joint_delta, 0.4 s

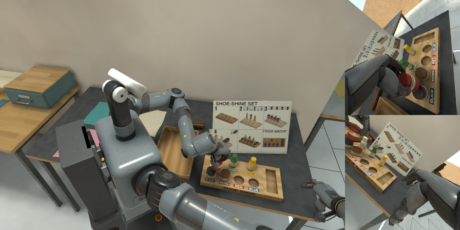R joints 67 83 -90 61 -19 63 87, 614 -415 175, 9 15 -98, 51 84 17, 96, tips 17 -13 122, 29 106 123, 6 107 125, -18 107 121. L joints 74 26 -78 124 43 -111 104, 426 -75 158, -1 16 -99, -100 -3 1, 39, tips 17 -19 124, 26 -74 125, 6 -74 125, -14 -42 56. Torso joints 635. Base. Camera -29 -545 994, 33 68 -66, 89 -46 -3

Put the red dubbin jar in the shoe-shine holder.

R499499500499501500499500t500500500 L606437458340567608493486t502484497i499508499m500508498r500500500 B500500500
